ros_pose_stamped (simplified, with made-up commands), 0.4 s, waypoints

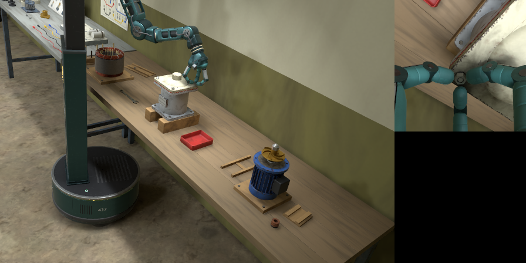R 418 -365 227, 1 -1 -100, -49 87 -1, 19, tips 0 -18 137, 15 9 137, -15 9 137. Base. Camera -241 -1971 986, 35 79 -51, 94 -33 13
pose: {position: {x: 0.4176, y: -0.3649, z: 0.2269}, orientation: {x: -0.251, y: 0.968, z: -0.004, w: 0.003}}
gripper: {position: 0.0186}
thumb: {thumb_x: 0.0000, thumb_y: -0.0176, thumb_z: 0.1366}
index: {index_x: 0.0150, index_y: 0.0087, index_z: 0.1367}
middle: {middle_x: -0.0154, middle_y: 0.0089, middle_z: 0.1367}
base: {forward: 0.0000, left: 0.0000, turn_left: 0.000}

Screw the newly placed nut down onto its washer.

pose: {position: {x: 0.4165, y: -0.3646, z: 0.2258}, orientation: {x: -0.044, y: 0.999, z: 0.000, w: 0.002}}
gripper: {position: 0.0061}
thumb: {thumb_x: 0.0000, thumb_y: -0.0152, thumb_z: 0.1367}
index: {index_x: 0.0075, index_y: 0.0042, index_z: 0.1368}
middle: {middle_x: -0.0080, middle_y: 0.0045, middle_z: 0.1369}
base: {forward: 0.0001, left: 0.0000, turn_left: 0.000}
